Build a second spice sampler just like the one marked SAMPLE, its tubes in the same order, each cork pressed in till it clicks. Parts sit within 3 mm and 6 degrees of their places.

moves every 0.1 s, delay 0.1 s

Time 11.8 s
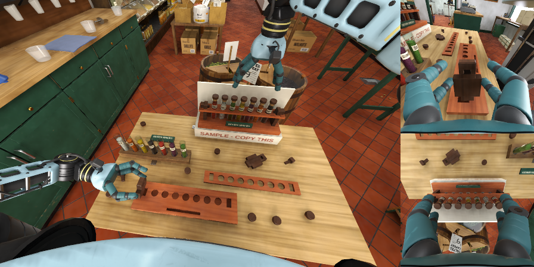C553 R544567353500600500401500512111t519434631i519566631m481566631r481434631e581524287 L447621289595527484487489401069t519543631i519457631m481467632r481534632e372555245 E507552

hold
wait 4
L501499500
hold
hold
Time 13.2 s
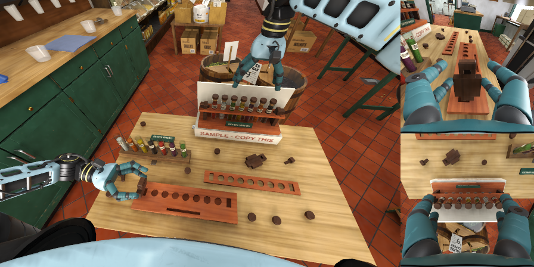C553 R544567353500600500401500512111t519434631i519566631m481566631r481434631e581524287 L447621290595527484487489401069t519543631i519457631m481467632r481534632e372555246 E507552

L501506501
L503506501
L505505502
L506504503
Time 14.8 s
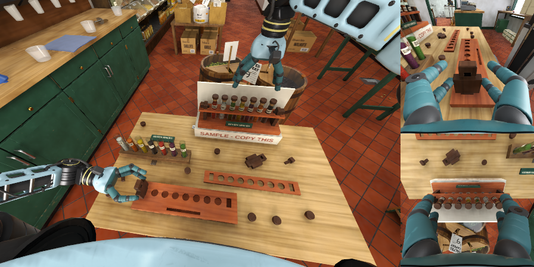C553 R544567353500600500401500512111t519434631i519566631m481566631r481434631e581524287 L445627289595528488487500401069t519543631i519457631m481467632r481534632e373556248 E507552

hold
hold
hold
R504508494500492500500t500512500i500488500m500488500r500512500 Lm500506499r500494499
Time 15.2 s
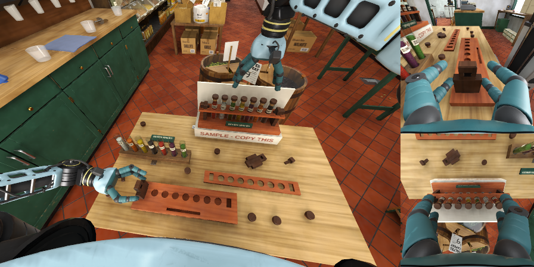C553 R544567353500600500401500512111t519434631i519566631m481566631r481434631e581524287 L445628289595528488487501401069t519543631i519457631m481467632r481534632e373556249 E507552

R508518490500482500500 Lm500501500r500501500
R513531484500471500500t500511500i500489500m500489500r500511500 Lt500502500i500498500m500498500r500502500
R517539480500462500500t500510499i500490499m500490499r500510499 L500499499t500501500i500499500m500498500r500503500
R519545478500457500500t500511500i500490500m500490500r500510500 L493497500t500499500i500501500m500498500r500502500
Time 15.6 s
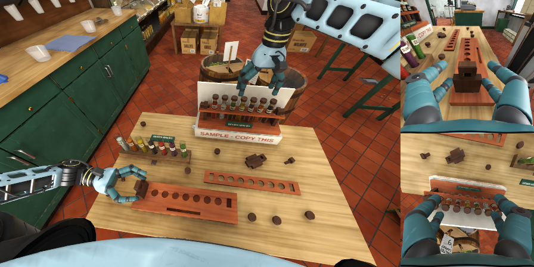C553 R546573350500600500400500492091t519446631i519554632m481554632r481446632e586526286 L445628289595528488487501401071t519544631i519457631m481465632r481536632e373556249 E507552

R520546477500455501500t500504500i500498500m500498500r500502500 L485493501i500501500
R519547476499455500500t500507500i500489500m500489500r500511500 L481484501t500499500
R519547476499455500500t500503500i500496500m500496500r500504500 L483475501m500492500r500506500
R519547476500455500500 L489470500
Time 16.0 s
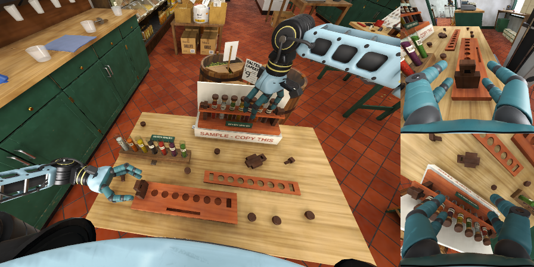C553 R552588343500600500416500446074t519455631i519546632m481546632r481454632e597532282 L440625290595528488487501401069t519542631i519457631m481464632r481537632e372555246 E507552

R520547476500455500500t500506500i500493500m500493500r500507500 L495470499
R520547476500455500500t500500499i500499500m500499500r500501500 L499478499m500497499r500502499
R520548477499454500500t500499500e520518485
R519548477499454500500
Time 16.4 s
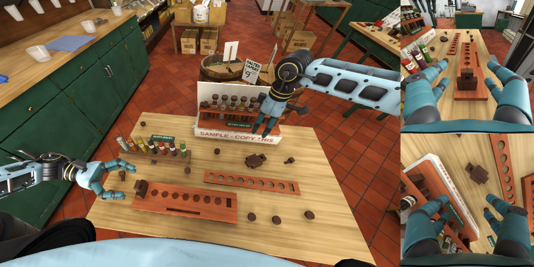C553 R558603336500600500452501412065t519459631i519541632m481541632r481459632e605540277 L438617290595528488487501401069t519542631i519457631m481457631r481543632e372553240 E507552

R518548477500454500500
R518548478500455500500
R517547479500456500500i500501500r500499500
R514543483500460500500
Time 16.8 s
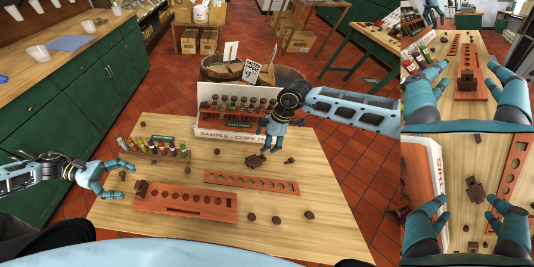C553 R564619329500600500501500400069t519457631i519542631m481542631r481458631e611546272 L438617290595528488487501401069t519542631i519457631m481457631r481543631e372553239 E507552

R510538487500467500500m500501500
R505528493500477500500
R503520496
R501512498
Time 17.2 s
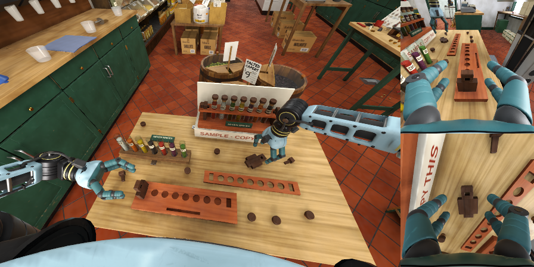C553 R567631326500600500536500407069t519457631i519543631m481543631r481457632e613551270 L438617290595528488487501401069t519542631i519457631m481457631r481543631e372553239 E507552

hold
hold
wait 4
R501499498
hold
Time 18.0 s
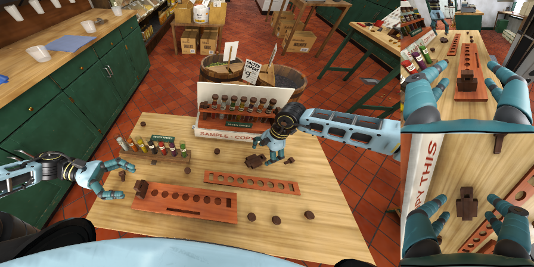C553 R567633326500600500538500407069t519457631i519543631m481543631r481457632e613552270 L438617290595528488487501401069t519542631i519457631m481457631r481543631e372553239 E507552

hold
hold
R500508499
R500516500
R500524500
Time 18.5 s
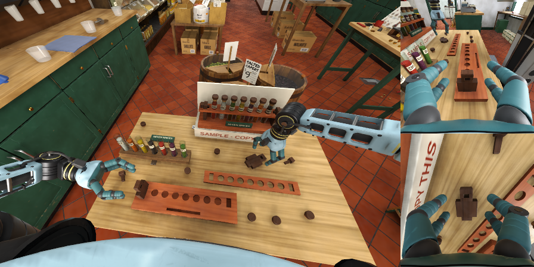C553 R567633325500600500538500407069t519457631i519543631m481543631r481457632e613552270 L438617290595528488487501401069t519542631i519457631m481457631r481543631e372553239 E507552

R500527500e495509506
R500525499501499501500e495507506
R500520499
R500512499
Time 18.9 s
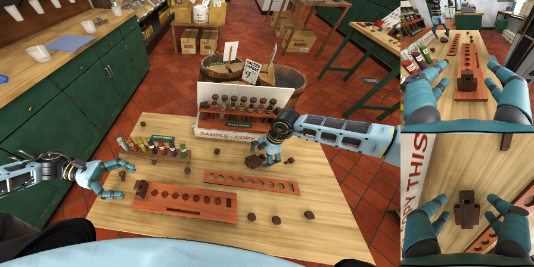C553 R567641326500600500538500407069t519457631i519543631m481543631r481457632e611555272 L438617290595528488487500401069t519542631i519457631m481457631r481543631e372553239 E507552

R500506499500500500500
hold
hold
hold
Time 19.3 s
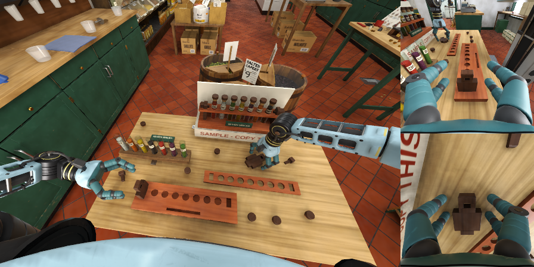C553 R567644326500600500538500408069t519457631i519543631m481543631r481457632e611556273 L438616290595528488487501401069t519542631i519457631m481457631r481543631e372553239 E507552

Rm500493500r500508500
Rm500486500r500514500
hold
Rm500489500r500510500
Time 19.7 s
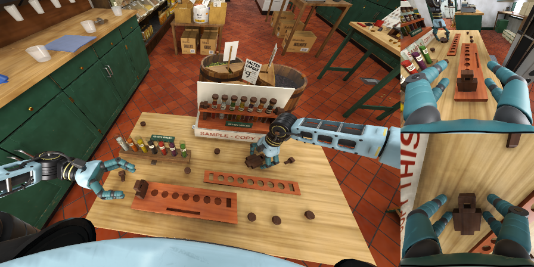C553 R567644326500600500538500408069t519457631i519543631m481535632r481465632e611556273 L438616290595528488487501401069t519542631i519457631m481457631r481543631e372553239 E507552

Rm500487499r500513499
Rm500487498r500513498
Rr500513498
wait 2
R501487499
R500476498500502501500
R499471497500511504500
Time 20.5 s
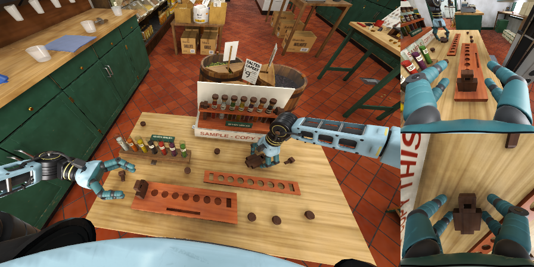C553 R567643326500600500538500408069t519457631i519543631m481534632r481466632e611555272 L438616290595528488487500401069t519542631i519457631m481457631r481543631e372553239 E507552

R496473494500522508500
R493478490499532511500
R490481486498538513500
R487484483496542515500
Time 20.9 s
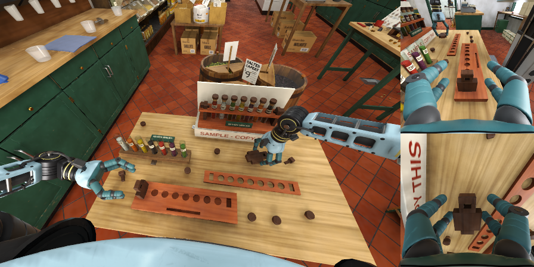C553 R565635324492600501515502401069t519457631i519543631m481534632r481466632e614553268 L438616290595528488487501401069t519542631i519457631m481457631r481543631e372553239 E507552

R485486482494543516500
R484489481492543517500
R483490480490542517500e511499480
R483491479488542517500e510500479
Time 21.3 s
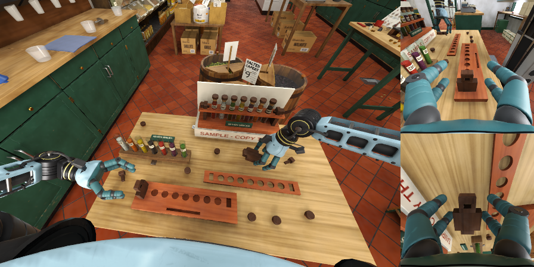C553 R560630319476597503468495405069t519457631i519543631m481534632r481466632e619553261 L438616290595528488487501401069t519542631i519457631m481457631r481543631e372553239 E507552

R483491479487541517500
R483492479485541517500
R483492479483540517500
R483492479481539517500
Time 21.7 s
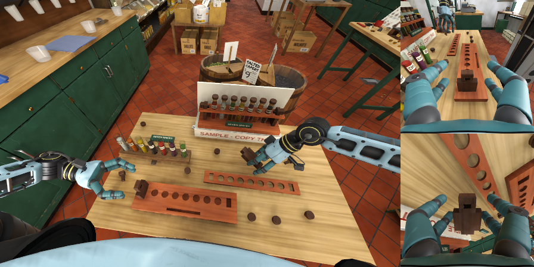C553 R554628312460591504433474431069t519457631i519543631m481534632r481466632e622554254 L438617290595528488487501401069t519542631i519457631m481457631r481543631e372553239 E507552

R483491479480538517500
R483492480479537518500
R483492480477536518500
R482492480476535518500
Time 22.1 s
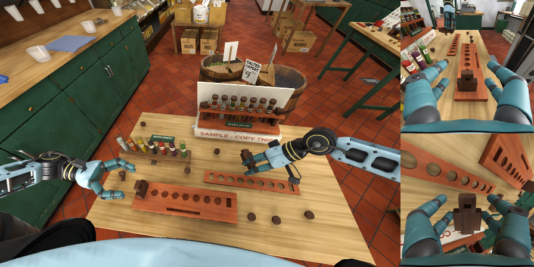C553 R548625306445583506419449472069t519457631i519543631m481534632r481466632e624555247 L438617290595528488487501401069t519542631i519457631m481457631r481543631e372553240 E507552

R482492479474534518500
R482492479473533518500
R482492479471532518500
R483492480470531518500
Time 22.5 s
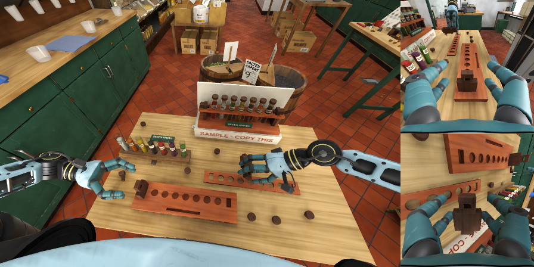C553 R541622299431572507432431525069t519457631i519543631m481534632r481466632e626557240 L438617291595528488487501401069t519542631i519457631m481457631r481543631e372553240 E507552

R483492479469529519500
R483492479468528519500
R482493479467526519500
R482493479466524519500
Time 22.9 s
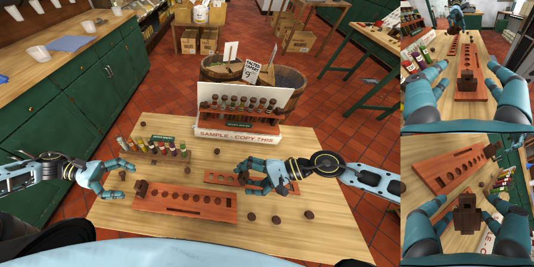C553 R536620293421560508457435562069t519457631i519543631m481534632r481466632e626557236 L438617291595528488487501401069t519542631i519457631m481457631r481543631e372553240 E507552

R482493479465523519500
R482494479464521519500
R482495479463520519500
R482498479462518519500
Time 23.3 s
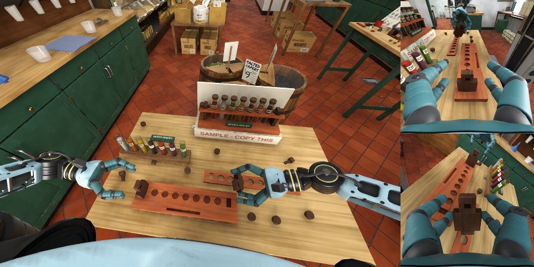C553 R529617287412546509488460591069t519457631i519543631m481534632r481466632e626558233 L438617291595528488487501401069t519542631i519457631m481457631r481543631e372553240 E507552

R483501480462517518500
R486506484466513516500
R490511488472510513500
R495514493482506509500e498507513
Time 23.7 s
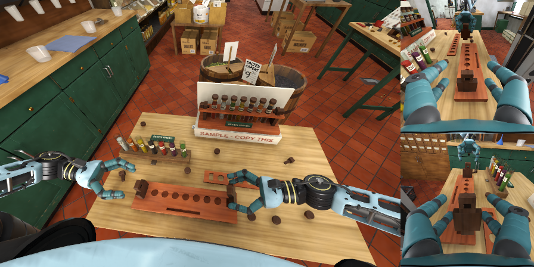C553 R524618281406532509509499600069t519457631i519543631m481534632r481466632e626560234 L438617291595528488487501401069t519542631i519457631m481457631r481543631e372553240 E507552

R498514496e498505512
R500510498e499502508
R500506499e499502504
hold
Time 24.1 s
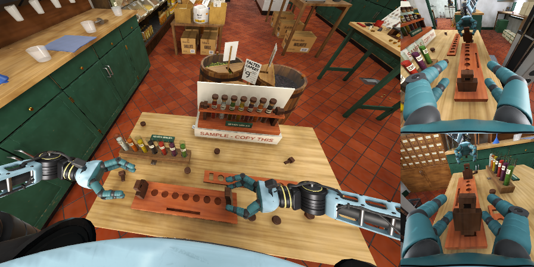C553 R523621280404527509513512598069t519457631i519543631m481534632r481466632e625562237 L438616291595528488487500401069t519542631i519457631m481457631r481543631e372553240 E507552

hold
hold
hold
R501501499
R502503500499500500500
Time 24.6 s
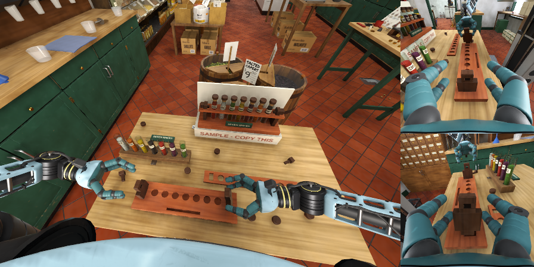C553 R523622280404527509513511599069t519457631i519543631m481534632r481466632e625563238 L438617291595528488487501401069t519542631i519457631m481457631r481543631e372553240 E507552

R502504500
R501505500
R498505501
R497506503
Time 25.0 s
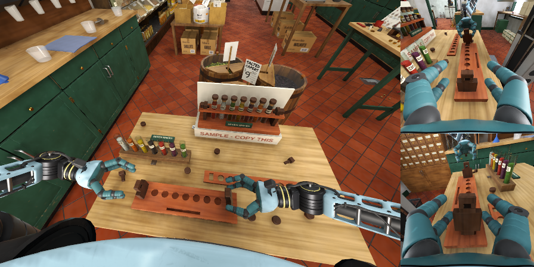C553 R523623281404527509513512598069t519457631i519543631m481534632r481466632e625563238 L438617291595528488487501401069t519542631i519457631m481457631r481543631e372553240 E507552

R496505505
R496504505
R497503503
R499502500501500500500
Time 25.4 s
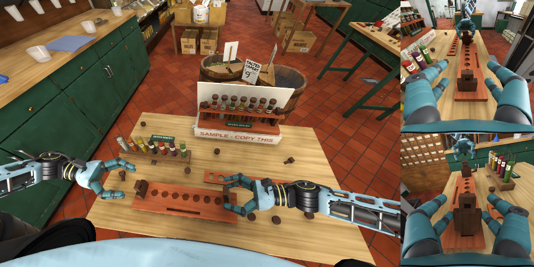C553 R522625282404527509513513598069t519457631i519543631m481534632r481466632e624565241 L438617291595528488487501401069t519542631i519457631m481457631r481543631e372553240 E507552

R503502497504500499500
R507502494507500499500
R509502492509500499500
R510503491509500499500
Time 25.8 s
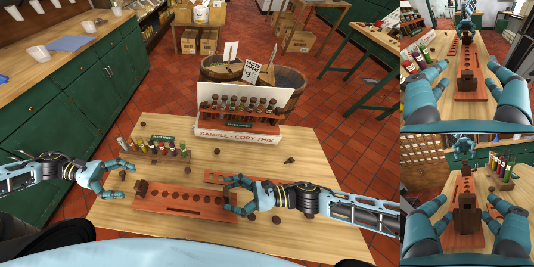C553 R523626281404527511513507599069t519457631i519543631m481533632r481466632e625565239 L438617291595528488487501401069t519542631i519457631m481457631r481543631e372553240 E507552

R508504492507500499500
R506505494505499499500
R504506496
R502506498
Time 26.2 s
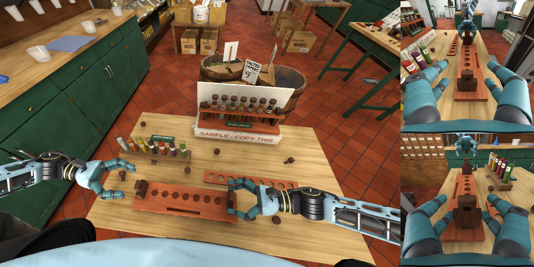C553 R525627280405528512513501599069t519457631i519543631m481534632r481466632e625564237 L438617291595528488487501401069t519542631i519457631m481457631r481543631e372553240 E507552

hold
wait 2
Lt500501500i500499500r500501500
Lt500509500i500491500m500492500r500509500
Lt500526497i500474497m500474497r500526497
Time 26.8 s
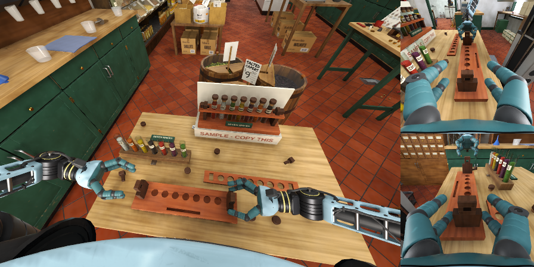C553 R526628279405528512512500599069t519457631i519543631m481534632r481466632e625565237 L438617291595528488487501401069t519543631i519457631m481457631r481543631e372553240 E507552

Lt500542488i500460489m500458489r500542488
Lt500540483i500460484m500458483r500542483
Li500469483m500470483r500530484
Lt500513490m500484489r500517489
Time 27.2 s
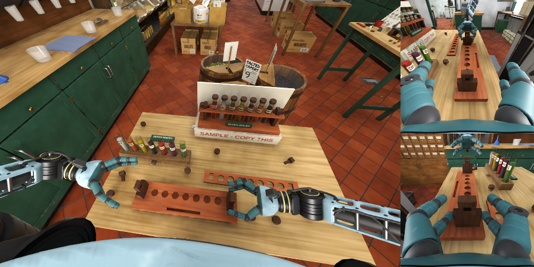C553 R526628279405528512512500599069t519457631i519543631m481534632r481466632e625565237 L438617291595528488487501401112t519581623i519424625m481422624r481578624e372553240 E507552

Lt500506495i500491493m500493494
hold
Rm500491499r500510499 L500499499502501500500t500494504i500507505m500506504r500494504
Rm500497500r500503500 L500495500508503501500t500487509i500513509m500513509r500487509
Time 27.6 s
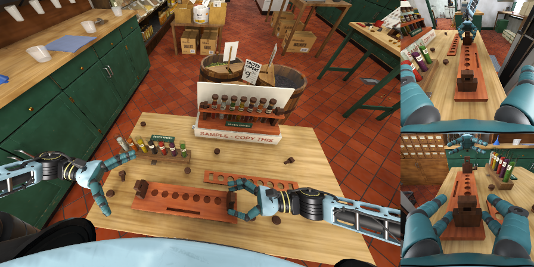C553 R526628279405528512512500599069t519457631i519543631m481534632r481466632e625565237 L438617291595528488487501401112t519593614i519406613m481407614r481594613e372553240 E507552

Rt500499500i500501500m500501500r500499500 L501491501517506503500t500487509i500513509m500513509r500487508
Rt500498500i500502500m500503500r500497500 L502486503527511504500t500488508i500512508m500513508r500489506
R502499498t500501500i500499500 L503482506535515505500t500491505i500510506m500510506r500490506
R513496497t500501500i500499500 L503481509540518506500t500493504i500508505m500508505r500490506
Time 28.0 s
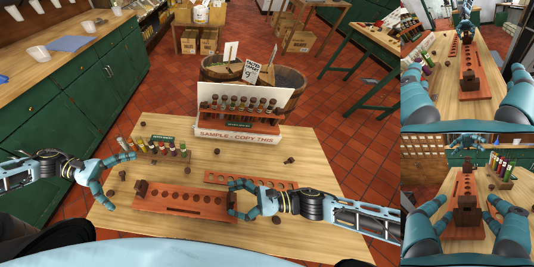C553 R526629279405528512512500599070t519456631i519543632m481536632r481465632e625565237 L438615291594532487481515403112t519579624i519419622m481420623r481582622e372552238 E507552

R526492497 L503482512541520506500t500494503i500508504m500507504r500497502
R541490504m500504500r500496500 L504483514541521506500t500488505i500518507m500517507r500488505
R549490512m500507500r500493500 L504485515540523505500t500497501i500505502m500505502r500496502
R549495517m500506499r500494499 L505486517540524505500t500502499i500499499m500498499r500498501e499505510
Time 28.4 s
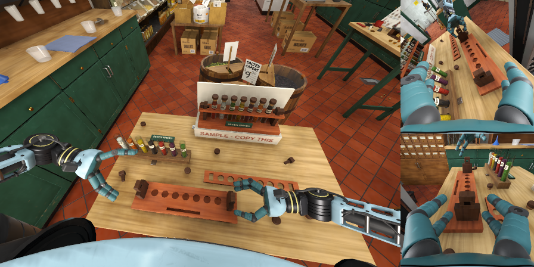C553 R532627279405528512512500599069t519457631i519543632m481537632r481463632e626562232 L439609295588544484461552424112t519570628i519429628m481430629r481574626e372552237 E507552

R544501517500500501500 L505488518539526505500i500493498r500502500e499505514
R530504512i500501500 L505489518538527505500e500505516
L505490519537528505500e500503519
L505490519536529504500e501502521
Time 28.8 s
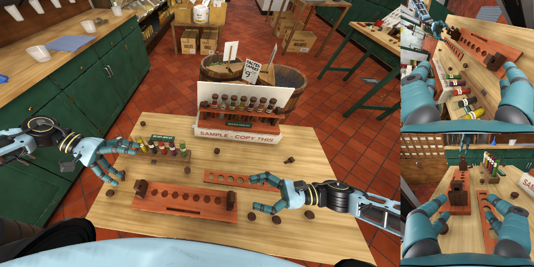C553 R546625284405527512512500599069t519457631i519543632m481543631r481457631e626559228 L440605300581556483441574466112t519572628i519428628m481429628r481572628e372552240 E507552

L505491519535531504500e501501524
L505492519533532504500e501501525
L505492519533533504500
L505493519531534504500
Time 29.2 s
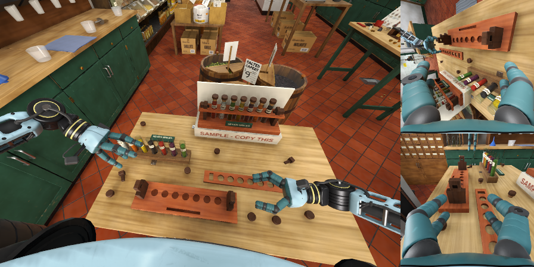C553 R548626285404527512512500599070t519457631i519543632m481543631r481457631e626559229 L441603307572567481435574518112t519572628i519427628m481428628r481572628e372553248 E507552

L505493519531535504500
L505493519529536504500
L506493520528537504500
L506494520527538504500
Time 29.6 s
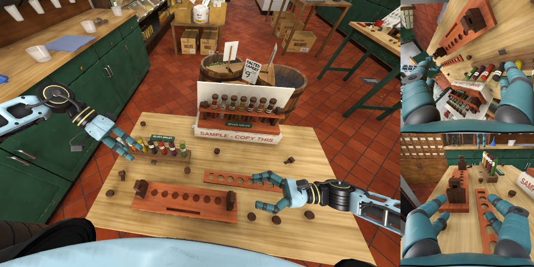C553 R548626285405527512512500599070t519457631i519543632m481543631r481457631e626559228 L443601313561577480449558564112t519572628i519427628m481428628r481572628e373553257 E507552

L506494520526539504500
L505495519524540503500
L505495519522540503500e513494530
L505497520521541503500e513494530
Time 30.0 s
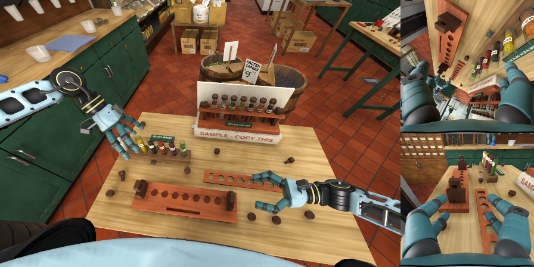C553 R548626285405527512512500599070t519457631i519543632m481543631r481457631e626559228 L444599320549585479482533593112t519572628i519427628m481428628r481572628e376552267 E507552

L506497520520542503500e515491530
L506498520518543503500e516495531
L506498520517543504500e517493529
L506500520515544504500e519496530
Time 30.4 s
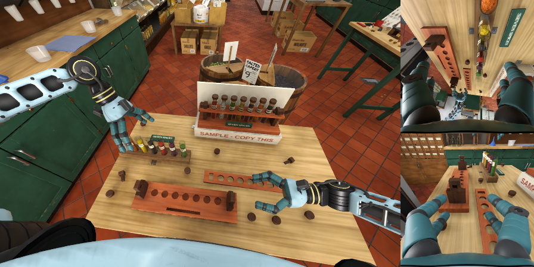C553 R547626285404527512512500599070t519457631i519543632m481543631r481457631e626559228 L446599326536591479526512596112t519572628i519427628m481428628r481572628e380550276 E507552

L506502520514544503500e520496529
L505503519512545503500
L505505519511545503500
L505507518510546503500
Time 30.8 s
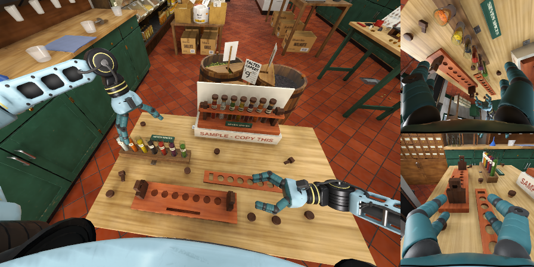C553 R547627285404527512512500599070t519457631i519543632m481543631r481457631e626559228 L447599333522595478568501573112t519572628i519427628m481428628r481572628e386549285 E507552

L505508518508546503500
L505510517506546504500
L505513516504545504500
L505521518503540503500
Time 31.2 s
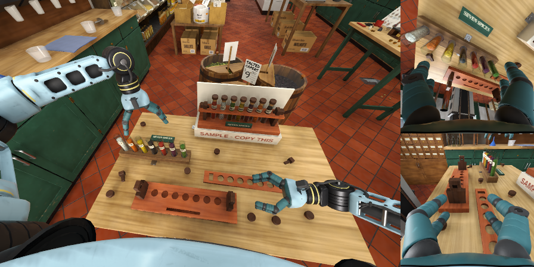C553 R547627285404527512512500599070t519457631i519543632m481543631r481457631e626559228 L448602339508598479595498530112t519572628i519427628m481428628r481572628e393549293 E507552

L505530520502533502500
L505546521501521502500e523511518
L504560520501511501500
L502563515
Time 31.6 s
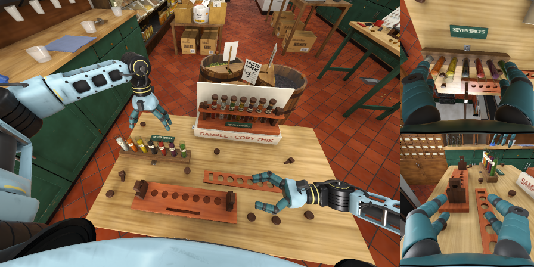C553 R547627285405527512512500599070t519457631i519543632m481543631r481457631e626559228 L450611346497598480600501491112t519572628i519427628m481428628r481572628e401552299 E507552

L501557508
L500542503
L499528500
L499515499
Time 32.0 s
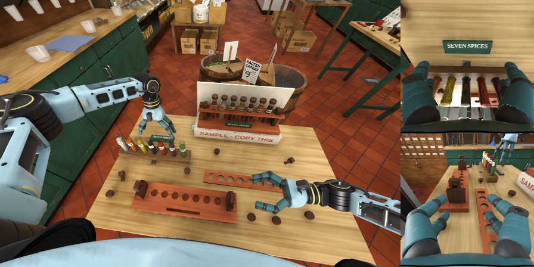C553 R547626284404527512512500599070t519457631i519543632m481543631r481457631e626559228 L451629349496598480599502487112t519572628i519427628m481428628r481572628e406558302 E507552

L499508499
hold
hold
hold
